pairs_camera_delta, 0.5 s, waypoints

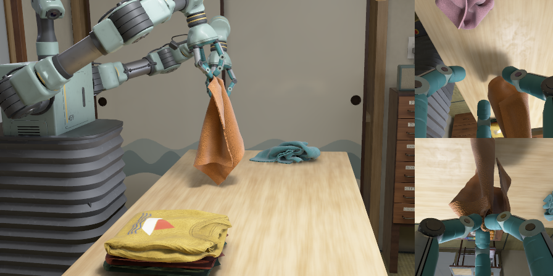R 14 -193 1508, 28 95 14, 61 -29 74, 4, tips 0 -11 144, 8 5 143, -9 4 143. L 38 -162 1794, -2 100 -5, 99 2 13, 50, tips 0 33 146, 29 -17 147, -28 -16 147. Base. Camera 1290, -3 -98 -20

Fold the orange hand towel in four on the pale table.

R: position x=+2 y=+57 z=+22 rotation rx=+0.0 ry=-1.0 rz=+0.4 grip=+4 thumb thumb_x=+0 thumb_y=+17 thumb_z=-10 index index_x=-21 index_y=-12 index_z=-16 middle middle_x=+22 middle_y=-11 middle_z=-15 | L: position x=-8 y=+4 z=+9 rotation rx=+3.0 ry=+6.1 rz=-0.6 grip=+1 thumb thumb_x=+0 thumb_y=+0 thumb_z=+0 index index_x=-1 index_y=-1 index_z=+0 middle middle_x=+0 middle_y=+0 middle_z=+0 | base forward=+0 left=+1 turn_left=+0.0
